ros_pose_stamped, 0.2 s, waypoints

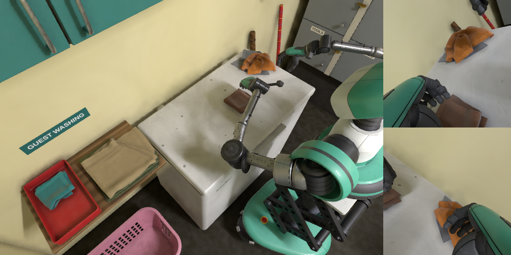R 495 -303 1001, 11 14 -98, 99 12 12, 49, tips 14 15 124, 21 79 125, 4 79 125, -13 80 122, -28 82 110. L 529 -83 936, 9 -7 -99, -82 57 -11, 63, tips 14 -8 124, 21 -86 125, 3 -86 126, -13 -86 122, -27 -89 109. Base. Camera 50 695 1906, 44 -35 -83, -66 -75 -4
right_pose: {position: {x: 0.4947, y: -0.3026, z: 1.0012}, orientation: {x: -0.658, y: -0.748, z: -0.089, w: 0.007}}
right_gripper: {position: 0.0491}
right_thumb: {thumb_x: 0.0145, thumb_y: 0.0149, thumb_z: 0.1244}
right_index: {index_x: 0.0210, index_y: 0.0790, index_z: 0.1253}
right_middle: {middle_x: 0.0040, middle_y: 0.0790, middle_z: 0.1255}
right_ring: {ring_x: -0.0128, ring_y: 0.0796, ring_z: 0.1215}
right_little: {little_x: -0.0280, little_y: 0.0818, little_z: 0.1095}
left_pose: {position: {x: 0.5289, y: -0.0832, z: 0.9360}, orientation: {x: -0.463, y: 0.884, z: -0.052, w: 0.024}}
left_gripper: {position: 0.0626}
left_thumb: {thumb_x: 0.0145, thumb_y: -0.0080, thumb_z: 0.1245}
left_index: {index_x: 0.0214, index_y: -0.0856, index_z: 0.1254}
left_middle: {middle_x: 0.0035, middle_y: -0.0855, middle_z: 0.1256}
left_ring: {ring_x: -0.0126, ring_y: -0.0864, ring_z: 0.1218}
left_little: {little_x: -0.0275, little_y: -0.0888, little_z: 0.1092}
base: {forward: 0.0000, left: 0.0000, turn_left: 0.000}

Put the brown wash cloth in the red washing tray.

right_pose: {position: {x: 0.4947, y: -0.3025, z: 1.0012}, orientation: {x: -0.658, y: -0.748, z: -0.089, w: 0.007}}
right_gripper: {position: 0.0494}
right_thumb: {thumb_x: 0.0146, thumb_y: 0.0155, thumb_z: 0.1244}
right_index: {index_x: 0.0210, index_y: 0.0792, index_z: 0.1253}
right_middle: {middle_x: 0.0040, middle_y: 0.0788, middle_z: 0.1255}
right_ring: {ring_x: -0.0127, ring_y: 0.0798, ring_z: 0.1215}
right_little: {little_x: -0.0280, little_y: 0.0812, little_z: 0.1095}
left_pose: {position: {x: 0.5254, y: -0.0754, z: 0.9337}, orientation: {x: -0.520, y: 0.851, z: -0.060, w: 0.027}}
left_gripper: {position: 0.0658}
left_thumb: {thumb_x: 0.0155, thumb_y: -0.0060, thumb_z: 0.1245}
left_index: {index_x: 0.0214, index_y: -0.0866, index_z: 0.1253}
left_middle: {middle_x: 0.0045, middle_y: -0.0875, middle_z: 0.1256}
left_ring: {ring_x: -0.0126, ring_y: -0.0874, ring_z: 0.1217}
left_little: {little_x: -0.0275, little_y: -0.0897, little_z: 0.1092}
base: {forward: -0.0001, left: -0.0001, turn_left: 0.000}
